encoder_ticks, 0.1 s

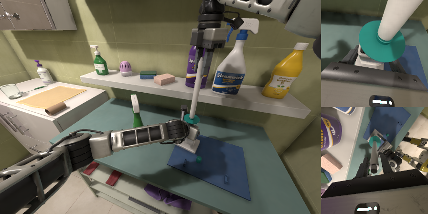R joints 121 10 -105 43 -63 106 -77, 549 -117 398, 1 0 -100, -94 -35 -1, 34. L joints 63 8 -81 85 -158 56 55, 549 -115 111, 67 -41 -61, -52 -85 0, 79. Torso joints 420. Base. Camera 129 4 512, 84 4 -55, 5 -100 0
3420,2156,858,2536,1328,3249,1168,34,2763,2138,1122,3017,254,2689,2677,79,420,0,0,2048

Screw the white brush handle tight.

3411,2154,879,2526,1311,3262,979,34,2762,2138,1122,3018,253,2689,2677,71,420,0,0,2048
